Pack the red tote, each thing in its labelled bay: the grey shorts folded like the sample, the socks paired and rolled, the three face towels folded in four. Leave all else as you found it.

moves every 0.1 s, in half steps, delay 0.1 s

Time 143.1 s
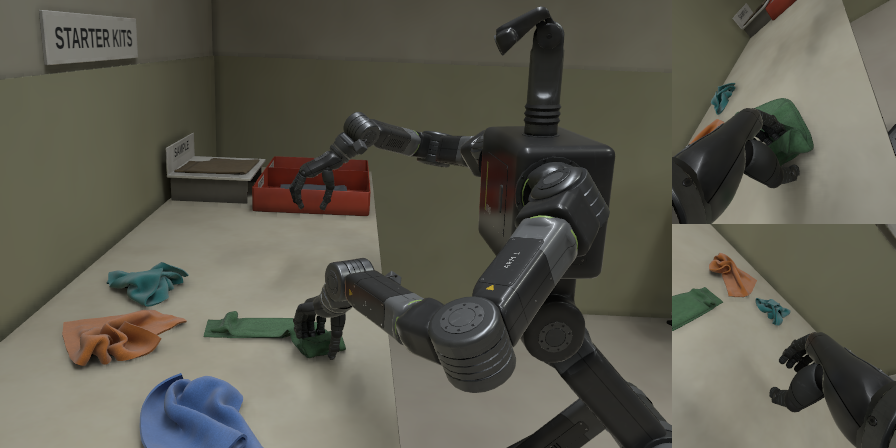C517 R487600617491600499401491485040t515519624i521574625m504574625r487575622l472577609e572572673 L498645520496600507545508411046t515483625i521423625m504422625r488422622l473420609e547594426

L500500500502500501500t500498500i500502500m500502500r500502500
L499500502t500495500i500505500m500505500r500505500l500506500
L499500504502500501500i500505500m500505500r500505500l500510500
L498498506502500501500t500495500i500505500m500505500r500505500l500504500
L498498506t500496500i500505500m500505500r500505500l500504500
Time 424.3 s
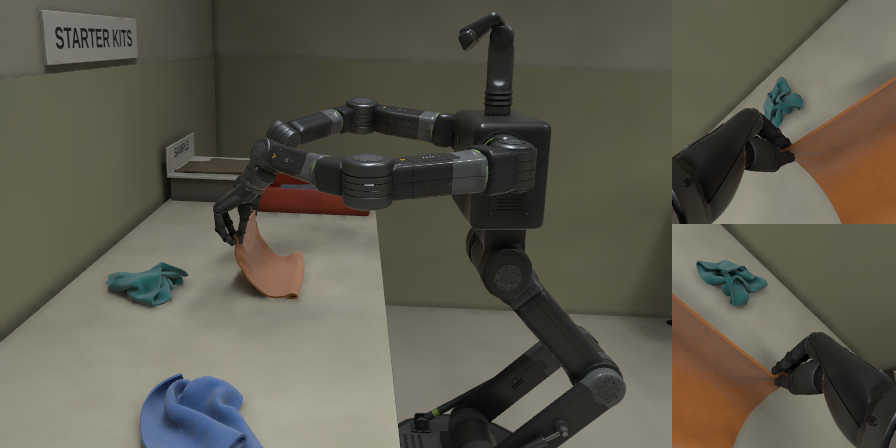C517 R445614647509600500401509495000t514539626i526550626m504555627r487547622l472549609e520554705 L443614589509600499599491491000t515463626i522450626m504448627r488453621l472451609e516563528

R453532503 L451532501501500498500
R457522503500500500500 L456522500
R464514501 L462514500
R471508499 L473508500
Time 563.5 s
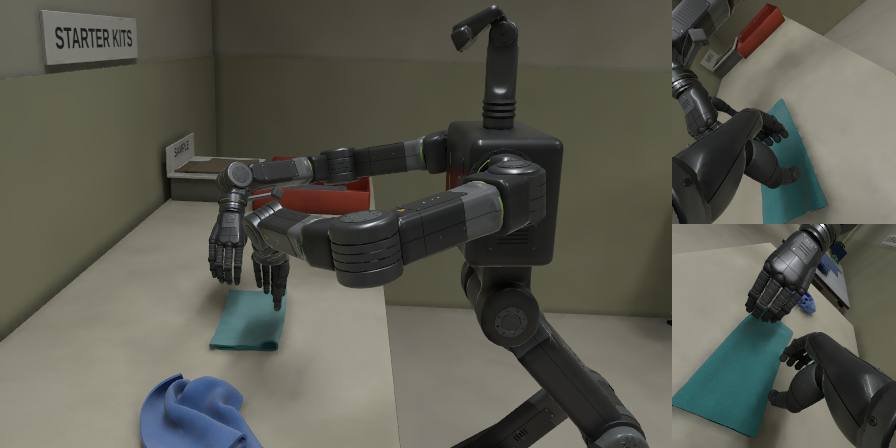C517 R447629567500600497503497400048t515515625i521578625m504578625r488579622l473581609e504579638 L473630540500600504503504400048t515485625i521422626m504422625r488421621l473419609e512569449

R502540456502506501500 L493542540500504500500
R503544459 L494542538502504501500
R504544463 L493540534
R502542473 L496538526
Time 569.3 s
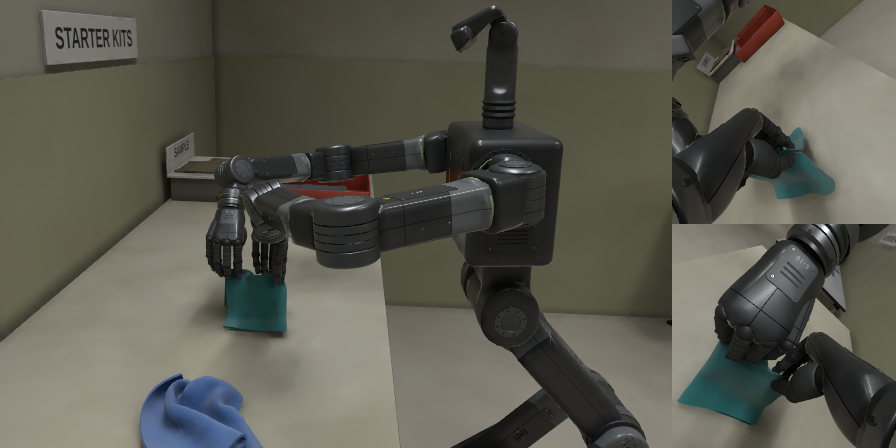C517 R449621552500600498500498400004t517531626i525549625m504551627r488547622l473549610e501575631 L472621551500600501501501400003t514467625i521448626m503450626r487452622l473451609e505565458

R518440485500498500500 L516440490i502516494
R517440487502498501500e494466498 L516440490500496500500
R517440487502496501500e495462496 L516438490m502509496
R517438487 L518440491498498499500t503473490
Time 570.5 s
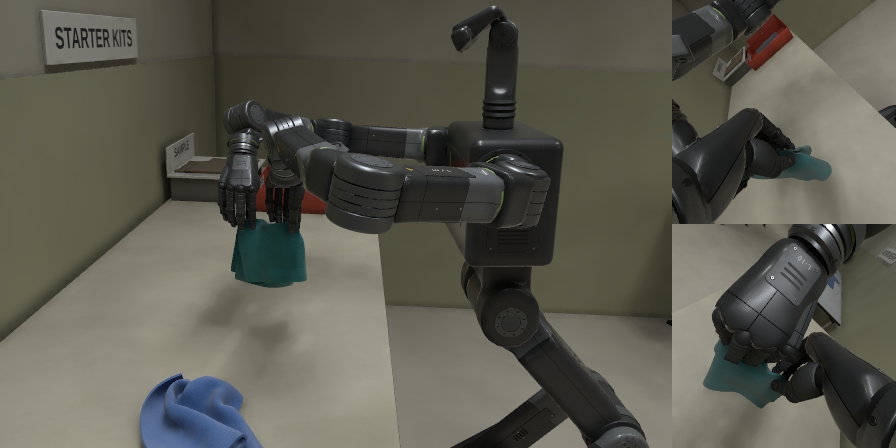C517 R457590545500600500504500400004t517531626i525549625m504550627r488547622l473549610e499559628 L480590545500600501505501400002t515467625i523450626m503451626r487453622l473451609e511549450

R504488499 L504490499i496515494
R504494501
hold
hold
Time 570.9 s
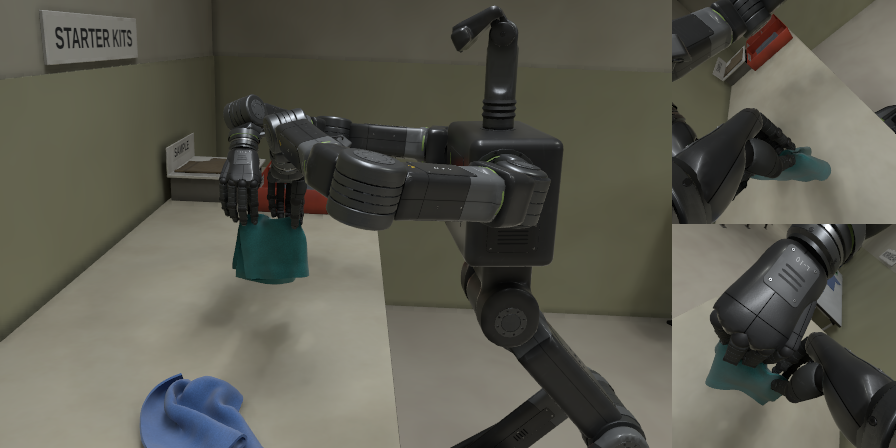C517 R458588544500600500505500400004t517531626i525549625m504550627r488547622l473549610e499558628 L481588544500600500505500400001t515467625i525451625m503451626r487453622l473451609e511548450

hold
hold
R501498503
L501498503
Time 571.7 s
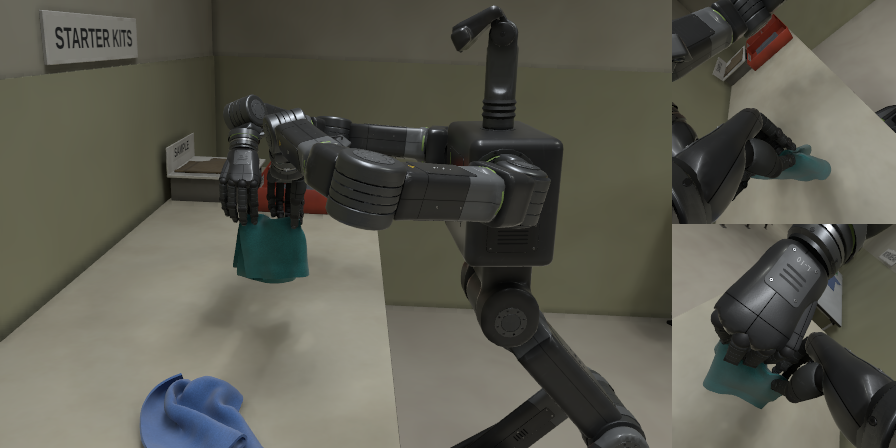C517 R458588544500600500505500400004t517531626i525549625m504550627r488547622l473549610e499558628 L481588544500600500505500400001t515467625i525451625m503451626r487453622l473451609e511548450

hold
hold
hold
hold
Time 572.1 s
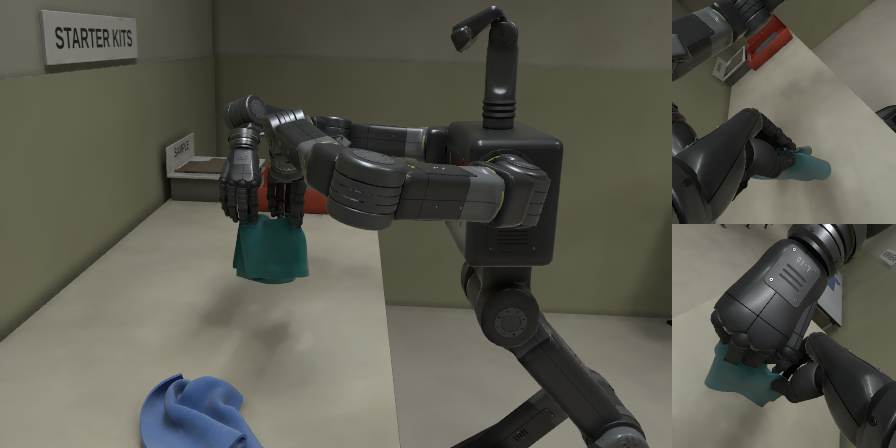C517 R458588544500600500505500400004t517531626i525549625m504550627r488547622l473549610e499558628 L481588544500600500505500400001t515467625i525451625m503451626r487453622l473451609e511548450

hold
hold
B500498500
B499494500
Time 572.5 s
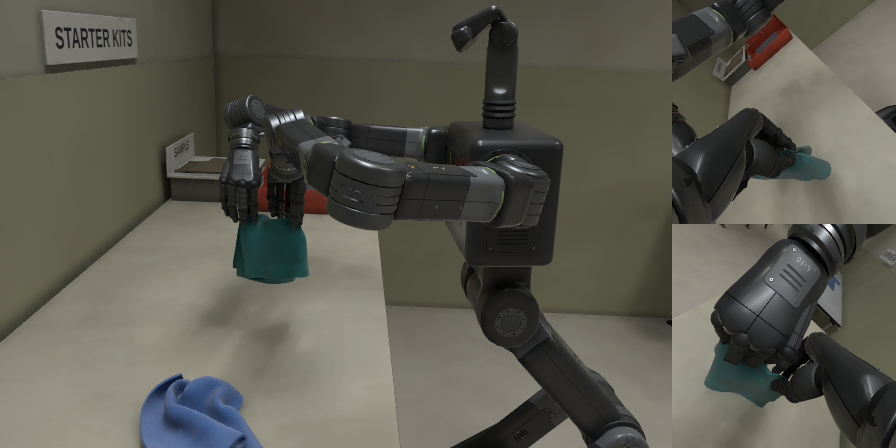C517 R458588544500600500505500400004t517531626i525549625m504550627r488547622l473549610e499558628 L481588544500600500505500400001t515467625i525451625m503451626r487453622l473451609e511548450

R503498503 L503498503 B499490500
R504498508499500502500 B499486500
B498481499
B497477499
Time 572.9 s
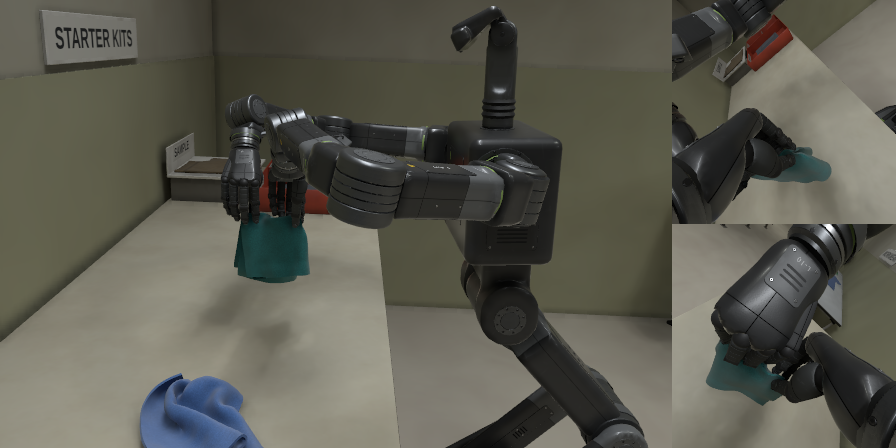C517 R458588548500600500505500400004t517531626i525549625m504550627r488547622l473549610e499558632 L481588548500600500505500400001t515467625i525451625m503451626r487453622l473451609e511548454

B497473499
B497469500
B497465499
B496461499
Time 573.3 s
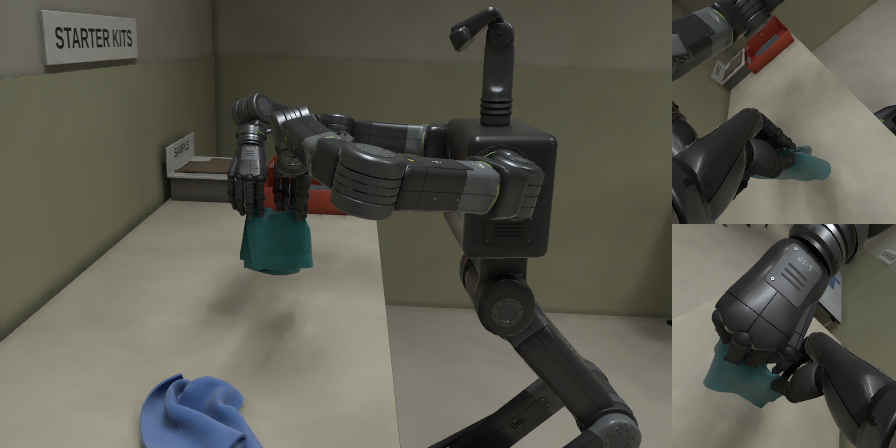C517 R460588559500600500505500400004t517531626i525549625m504550627r488547622l473549610e501558643 L483588558500600500505500400001t515467625i525451625m503451626r487453622l473451609e512548465

B496458499
B495454499
B495450499
B494447499
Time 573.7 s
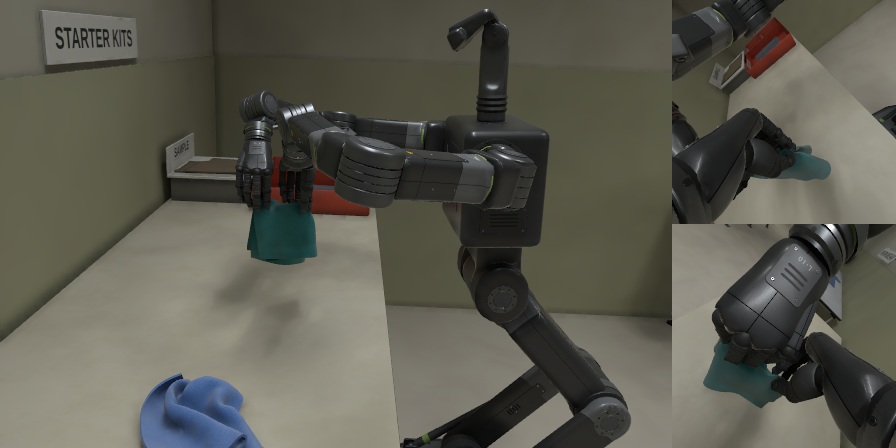C517 R461588576500600500505500400004t517531626i525549625m504550627r488547622l473549610e503558660 L484588576500600500504500400001t515467625i525451625m503451626r487453622l473451609e514548482

B494444499
B494441498
B494439498
B493437498
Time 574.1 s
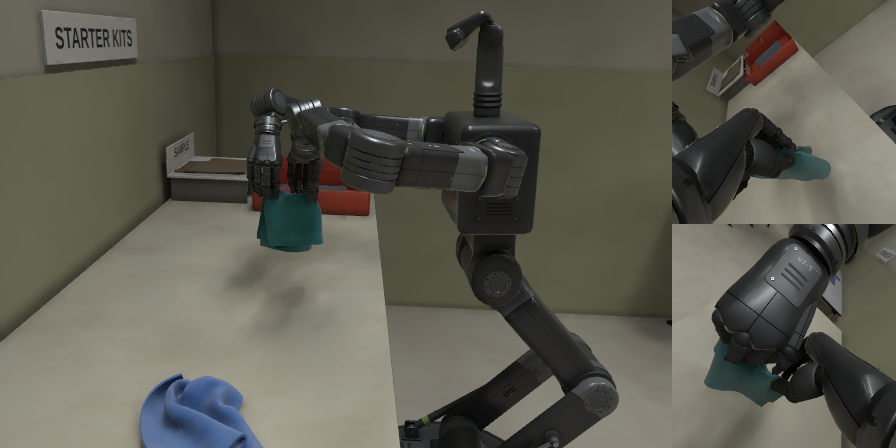C517 R464588599500600500504500400004t517531626i525549625m504550627r488547622l473549610e506558683 L487588599500600500504500400001t515467625i525451625m503451626r487453622l473451609e517548505

B493433499
B493430499
B493429498
B492428498
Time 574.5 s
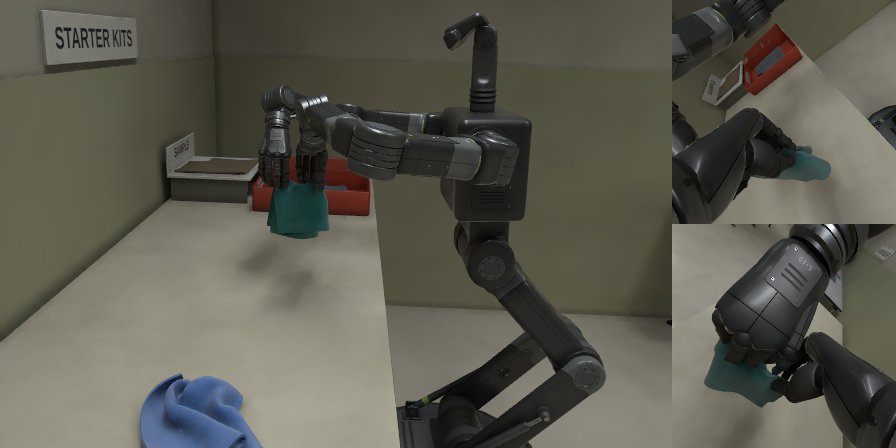C517 R467588622500600500504500400004t517531626i525549625m504550627r488547622l473549610e510558710 L490588622500600500504500400001t515467625i525451625m503451626r487453622l473451609e520548532

B492425498
B492425498
B492424498
B492422498
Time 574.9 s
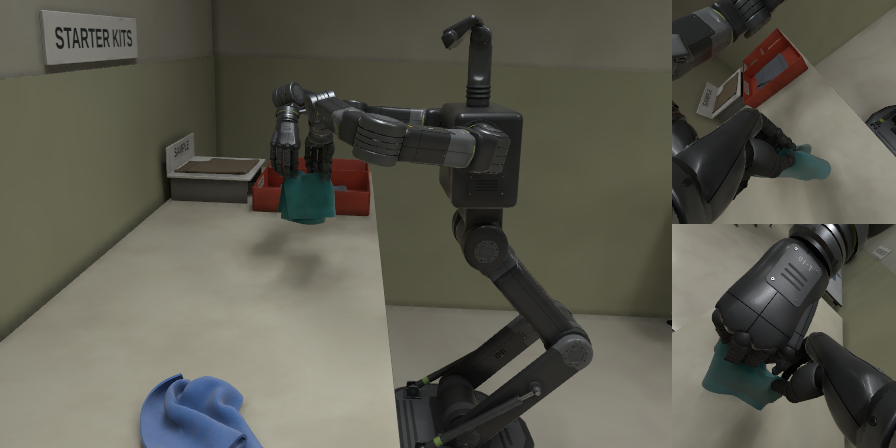C517 R472588658500600500503500400004t517531626i525549625m504550627r488547622l473549610e514558740 L495588657500600500503500400001t515467625i525451625m503451626r487453622l473451609e523548562

B492422498
B492421498
B492422499
B492421499
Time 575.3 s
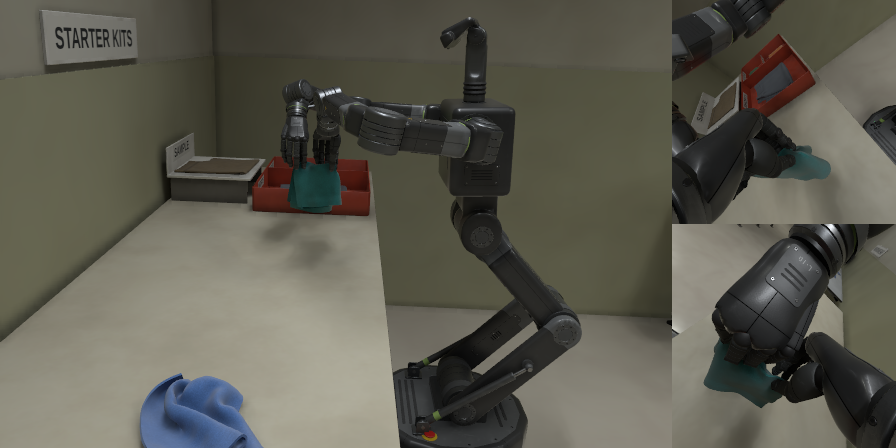C517 R476588690500600500503500400004t517531626i525549625m504550627r488547622l473549610e519558772 L499588689500600500502500400001t515467625i525451625m503451626r487453622l473451609e527548595

B492422498
B492423498
B492422498
B492424498
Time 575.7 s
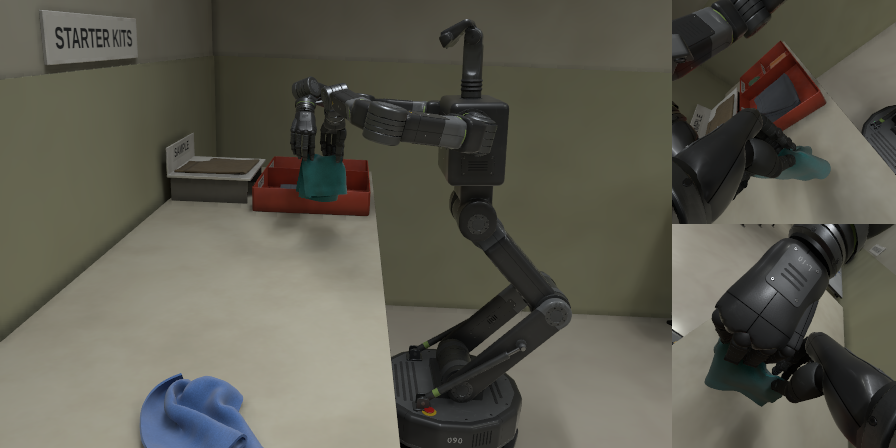C517 R481588722500600500502500400004t517531626i525549625m504550627r488547622l473549610e524558805 L504588722500600500502500400001t515467625i525451625m503451626r487453622l473451609e531548627

B492426498
B492427498
L503498497502498501500 B492428498
B493431498
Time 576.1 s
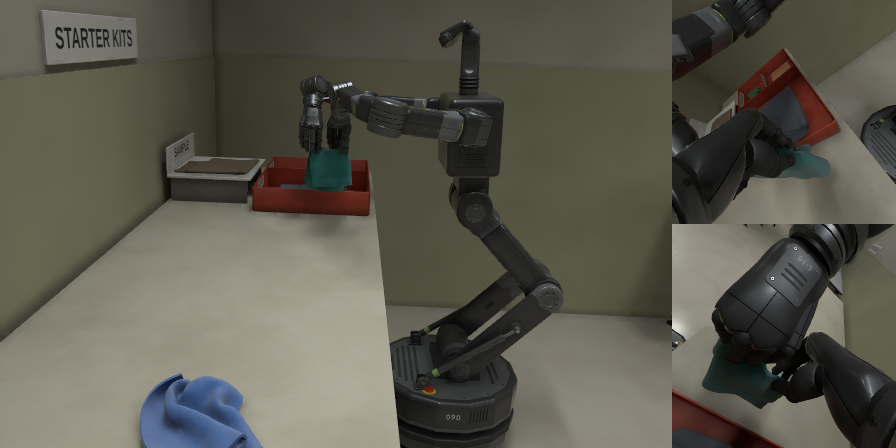C517 R486588754500600500502500400004t517531626i525549625m504550627r488547622l473549610e529558836 L508588753500600500501500400001t515467625i525451625m503451626r487453622l473451609e536548658

B493432499
L500498500 B494435499
B494437499
L502498501 B494441498
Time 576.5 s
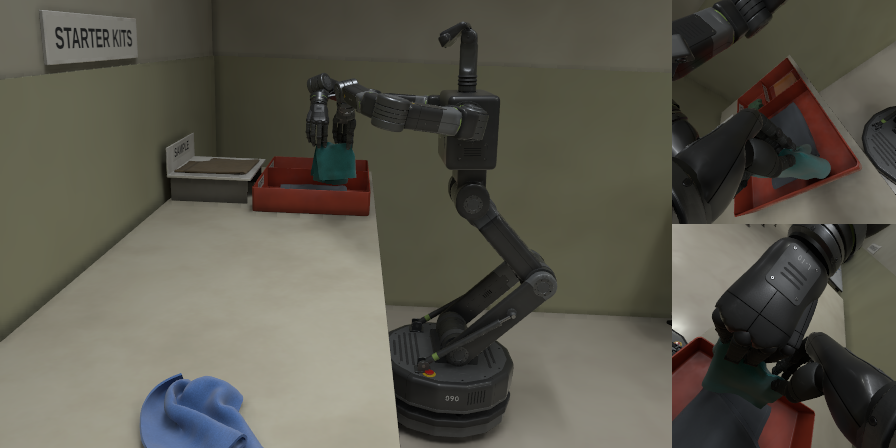C517 R490588782500600500501500400004t517531626i525549625m504550627r488547622l473549610e534558864 L513588781500600500502500400001t515467625i525451625m503451626r487453622l473451609e540548685

B494443498
B494446498
B495449499
B495453499
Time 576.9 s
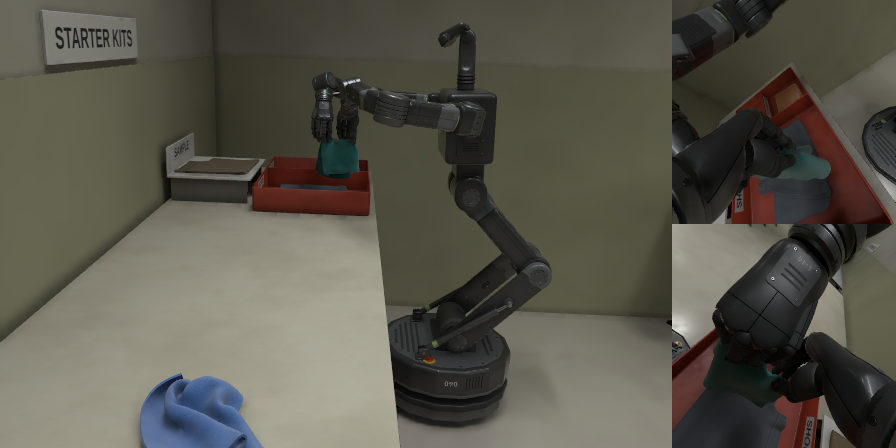C517 R494588806500600500501500400004t517531626i525549625m504550627r488547622l473549610e538558888 L516588805500600500501500400001t515467625i525451625m503451626r487453622l473451609e543548709

B495456499
R501498496 B496460499
B496464499
B497468500
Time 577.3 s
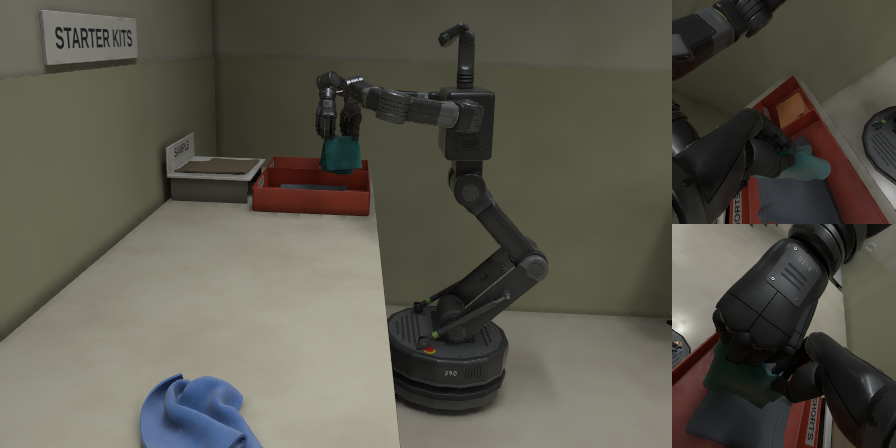C517 R496588823500600500500500400004t517531626i525549625m504550627r488547622l473549610e541558906 L519588822500600500501500400001t515467625i525451625m503451626r487453622l473451609e546548728

B497472500
B498476499
B498479499
B498484500
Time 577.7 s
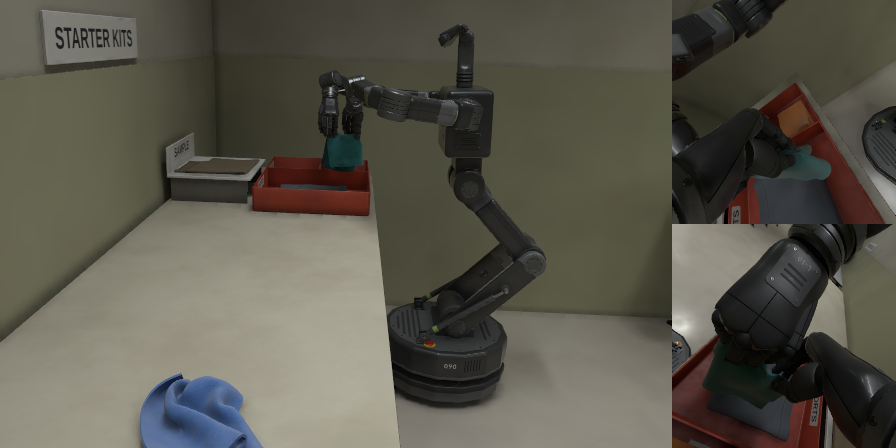C517 R498588837500600500500500400004t517531626i525549625m504550627r488547622l473549610e543558918 L521588836500600500501500400001t515467625i525451625m503451626r487453622l473451609e547548740

B499489500
B499493500
hold
hold
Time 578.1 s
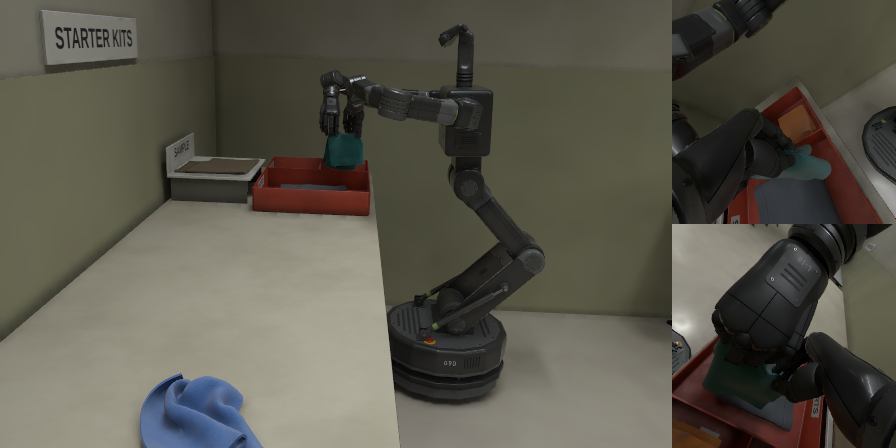C517 R499588842500600500500500400004t517531626i525549625m504550627r488547622l473549610e544558923 L522588841500600500501500400001t515467625i525451625m503451626r487453622l473451609e548548745

hold
hold
hold
hold
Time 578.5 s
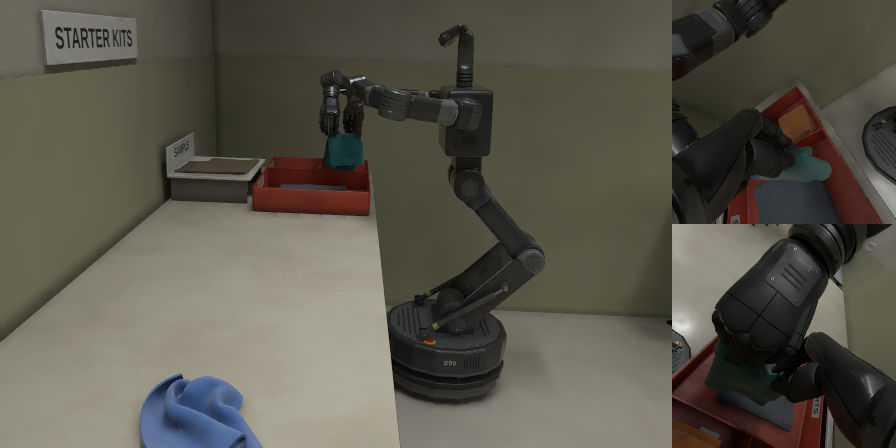C517 R499588842500600500500500400004t517531626i525549625m504550627r488547622l473549610e544558923 L522588841500600501501501400001t515467625i525451625m503451626r487453622l473451609e548548745

hold
hold
hold
hold
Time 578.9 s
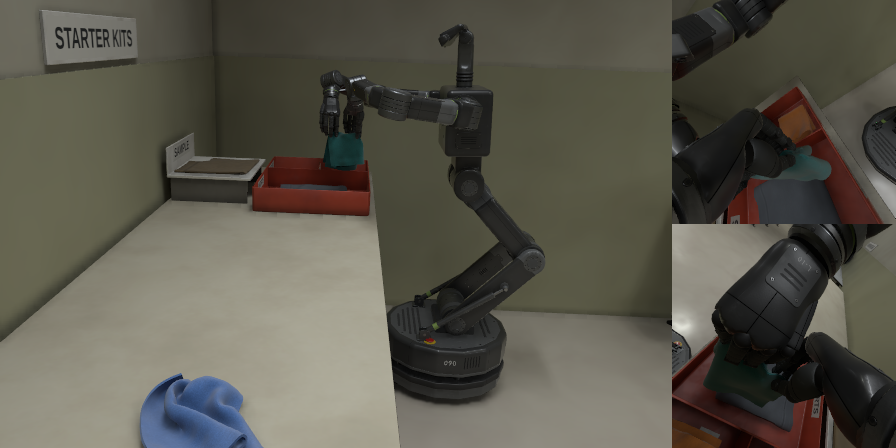C517 R499588842500600500500500400004t517531626i525549625m504550627r488547622l473549610e544558923 L522588841500600500501500400001t515467625i525451625m503451626r487453622l473451609e548548745

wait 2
R504502501 L504502501
R504506501 L504506501
R503512503 L503512503
R503514503 L505516504
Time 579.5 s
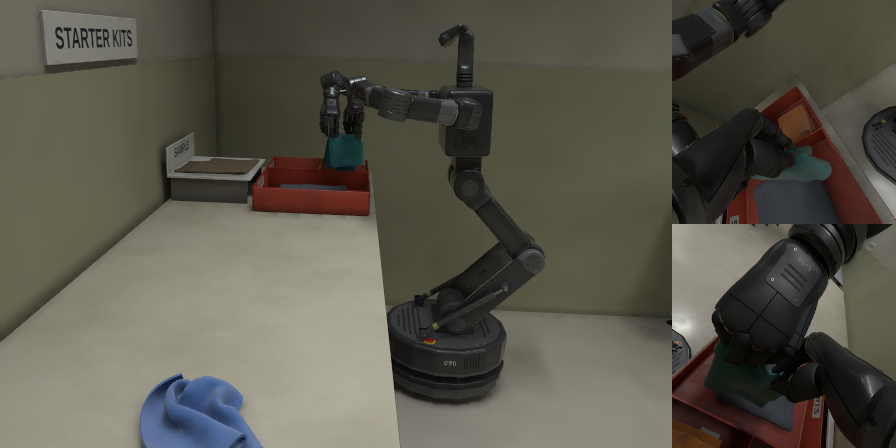C517 R500589842500600500500500400004t517531626i525549625m504550627r488547622l473549610e544559924 L523589841500600501501501400001t515467625i525451625m503451626r487453622l473451609e548549745

R504520506 L506520506
R506522506 L506522506500502500500
R507526511 L505526510
R506528513 L506528513
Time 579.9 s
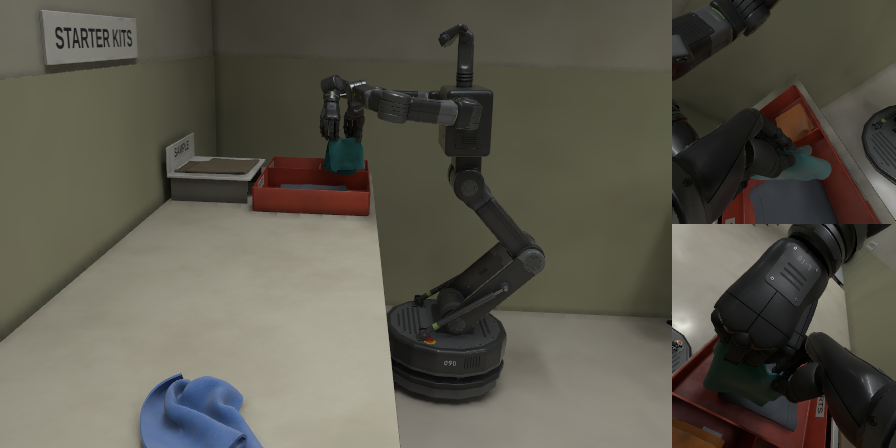C517 R500593843500600500500500400004t517531626i525549625m504550627r488547622l473549610e545561925 L523593842500600501500501400001t515467625i525451625m503451626r487453622l473451609e548550745

R506530519500502500500 L506530519
R505530523 L507530523500502500500
R505526531 L506528533
R504524539 L504524539
